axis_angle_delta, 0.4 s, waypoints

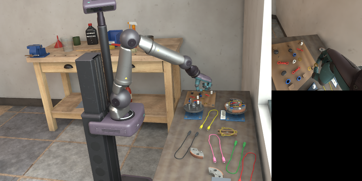R 489 237 83, 1 1 -100, 85 52 1, 5, tips 18 32 106, 18 60 108, 6 44 64, -10 41 58, -21 41 52. Base. Camera 662 -1427 829, -31 87 -39, 95 29 -10

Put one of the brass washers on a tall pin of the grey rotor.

position: -5.4 -7.8 0.3; rotation: -0.36 0.89 0.27 0.4; gripper: 0.2; thumb: 0.0 0.1 -0.1; index: 0.0 -0.4 -0.2; middle: 0.0 0.1 0.0; ring: -0.1 0.2 -0.1; little: 0.0 0.0 0.0
base: 0.0 0.0 0.0
